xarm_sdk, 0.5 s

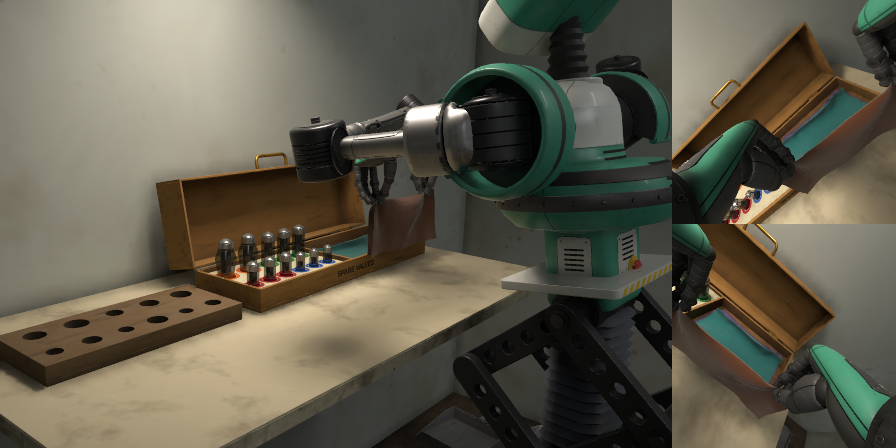R 509 -246 954, 0 3 -100, 98 19 0, 0, tips 15 38 125, 22 50 126, 4 50 125, -13 47 122, -28 49 109. L 493 -51 956, 1 1 -100, -100 2 -1, 0, tips 17 -39 124, 22 -52 126, 5 -49 124, -13 -47 121, -28 -49 110. Base. Camera -437 1055 1209, 67 -71 -21, -72 -69 2
right.set_servo_cartesian([508.8, -246.0, 953.5, 179.7, -1.5, 101.2])
right.set_gripper_position(0)
right.move_thumb(15.3, 37.6, 125.0)
right.move_index(21.6, 50.3, 125.6)
right.move_middle(3.9, 49.9, 125.0)
right.move_ring(-12.5, 46.8, 121.6)
right.move_little(-27.7, 49.4, 109.5)
left.set_servo_cartesian([492.6, -50.5, 956.1, -179.5, 0.8, -91.2])
left.set_gripper_position(0)
left.move_thumb(16.9, -38.7, 124.1)
left.move_index(22.4, -51.6, 126.0)
left.move_middle(4.6, -48.7, 123.9)
left.move_ring(-12.8, -47.1, 121.4)
left.move_little(-27.8, -49.2, 109.6)
base.move(0.0, 0.0, 0.0)

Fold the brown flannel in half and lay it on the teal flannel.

right.set_servo_cartesian([542.0, -234.2, 952.9, 180.1, -0.8, 101.6])
right.move_thumb(17.3, 57.8, 117.5)
right.move_index(20.1, 39.8, 121.7)
right.move_middle(4.4, 45.3, 122.5)
right.move_ring(-12.5, 46.7, 121.6)
right.move_little(-27.6, 49.4, 109.5)
left.set_servo_cartesian([525.3, -37.2, 953.8, -179.7, 0.3, -90.3])
left.move_thumb(17.0, -55.5, 117.6)
left.move_index(20.2, -39.5, 121.0)
left.move_middle(4.7, -46.2, 122.5)
left.move_little(-27.7, -49.1, 109.6)
base.move(-0.1, 0.1, 0.0)
